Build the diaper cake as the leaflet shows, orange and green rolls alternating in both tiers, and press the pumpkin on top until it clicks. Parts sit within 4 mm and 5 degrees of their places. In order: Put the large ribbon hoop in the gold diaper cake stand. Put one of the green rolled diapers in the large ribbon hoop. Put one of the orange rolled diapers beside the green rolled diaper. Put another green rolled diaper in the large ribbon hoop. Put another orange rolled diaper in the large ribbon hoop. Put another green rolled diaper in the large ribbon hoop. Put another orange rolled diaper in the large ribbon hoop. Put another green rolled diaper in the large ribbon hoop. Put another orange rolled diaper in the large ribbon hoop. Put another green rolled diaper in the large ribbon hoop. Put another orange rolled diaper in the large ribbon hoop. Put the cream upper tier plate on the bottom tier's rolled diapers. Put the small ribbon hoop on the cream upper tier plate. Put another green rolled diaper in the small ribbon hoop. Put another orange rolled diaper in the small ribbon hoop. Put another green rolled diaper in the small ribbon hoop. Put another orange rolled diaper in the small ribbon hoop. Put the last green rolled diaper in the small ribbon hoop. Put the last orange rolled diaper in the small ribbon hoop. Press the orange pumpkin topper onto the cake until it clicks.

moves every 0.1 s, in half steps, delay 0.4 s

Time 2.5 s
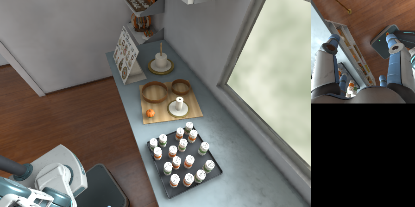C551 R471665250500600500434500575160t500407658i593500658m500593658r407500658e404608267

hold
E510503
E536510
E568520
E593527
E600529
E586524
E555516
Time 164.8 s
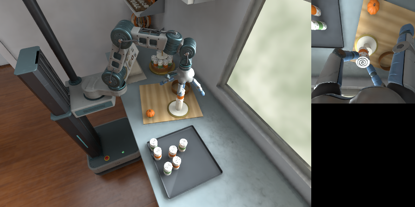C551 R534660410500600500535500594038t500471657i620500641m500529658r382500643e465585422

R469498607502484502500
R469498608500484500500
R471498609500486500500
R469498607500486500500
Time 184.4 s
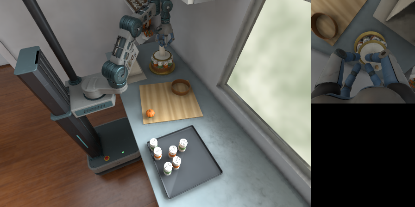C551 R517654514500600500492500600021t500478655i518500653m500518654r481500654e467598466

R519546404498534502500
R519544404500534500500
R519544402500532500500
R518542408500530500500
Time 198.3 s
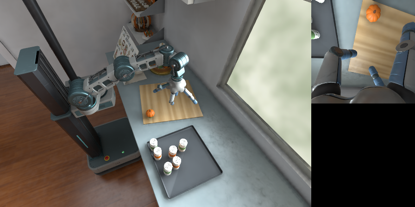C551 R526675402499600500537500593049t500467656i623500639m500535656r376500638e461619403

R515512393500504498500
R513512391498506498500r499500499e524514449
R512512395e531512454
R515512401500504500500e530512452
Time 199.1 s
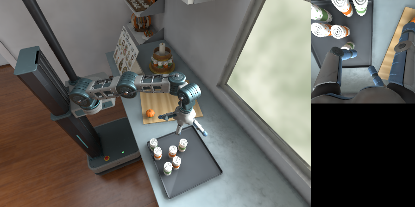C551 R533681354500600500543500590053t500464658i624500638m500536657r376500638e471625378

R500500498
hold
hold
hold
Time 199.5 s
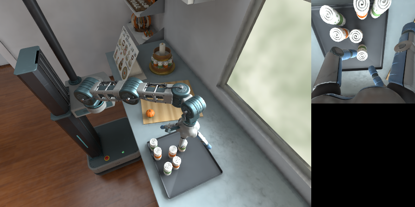C551 R534682343500600500545500589053t500464658i624500638m500536657r376500638e473626374

R500508500
R500520500
R500536500
R500544500t500507500m500494500
R498538498t500502499m500498499
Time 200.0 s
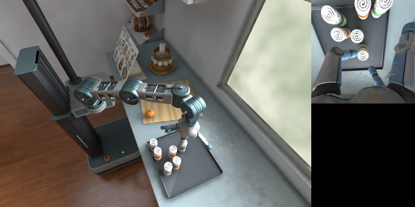C551 R534682343500600500545500589053t500464658i624500638m500536657r376500638e473626374

R500526500t500502499i499500501m500497499r501500501
R500514500t500505500i500500499m500496500r500500499
Rt500504501m500491501r500500499
Rt500504501i501500499m500497501r499500499
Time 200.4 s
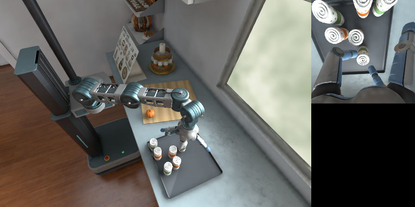C551 R534690343500600500545500589048t500467658i624500638m500534657r376500638e473632373

Rt500501500
Rt500503499i500500501m500499499r501500501
R500492500t500504499i496500504m500496499r504500504
R500478500i495500504r505500504
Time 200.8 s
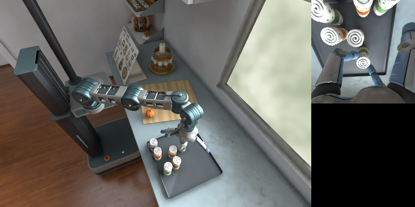C551 R534692343500600500545500589039t500471658i623500638m500529658r376500638e473636373

R500450500i497500502r504500504
R500422500i498500501
R500400502i498500501m500496498r502500501
R502390502i498500502r501500500
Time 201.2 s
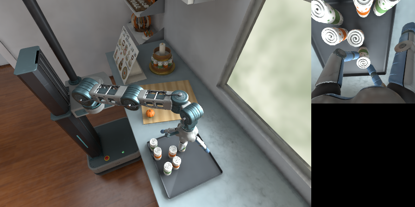C551 R534691342500600500545500589039t500472658i622500640m500530658r378500640e473636373

R496402514
R488426537
R480450562500502502500
R474470587e467468543
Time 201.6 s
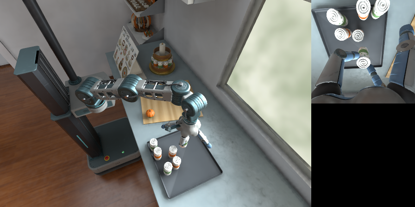C551 R534674342501600500545500589038t500472658i619500642m500530658r382500643e472621374

R469484605500504500500e460482546
R467488610
R465488610502502502500
R467488610502502502500
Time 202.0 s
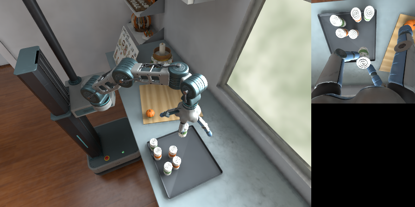C551 R531659354500600500546500589038t500472658i618500643m500530658r381500642e467603382

R469488610502504502500
R467488610
R467488610502504502500
R469488610
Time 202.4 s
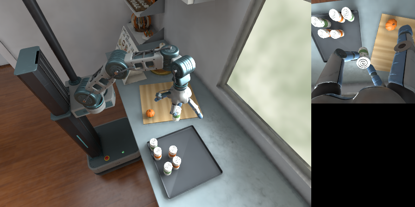C551 R525657374501600500548500588038t500472658i618500643m500530658r381500642e460601390

R469488610500502502500
R469488608500502502500
R467486608
R467486608502502500500
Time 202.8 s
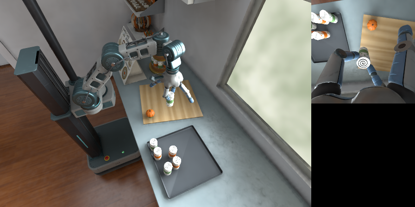C551 R517654397501600500550500586038t500472658i618500643m500530658r381500642e453598399

R469488608502504500500
R469488608
R471488609500502502500
R471486609500502502500
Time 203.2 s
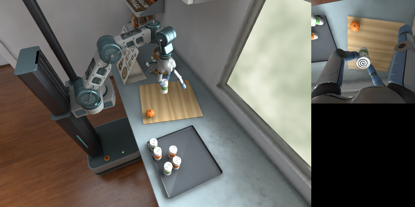C551 R510651420500600500552500586038t500472658i618500643m500530658r381500642e448595409

R473486609500504502500
R475486609
R476488612502502500500
R476488612502502500500
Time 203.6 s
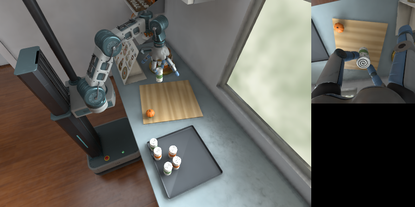C551 R504648443500600500554500584038t500472658i618500643m500530658r381500642e446593418

R477490610
R481496610500502500500
R484500613500504500500
R488500614
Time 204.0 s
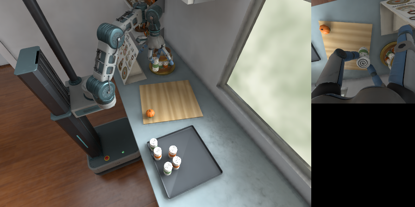C551 R498646467500600500556500583038t500472658i618500643m500530658r381500642e448590429

R492500614502502500500
R496500615502502498500
R500500615502502498500
R506500614500502498500
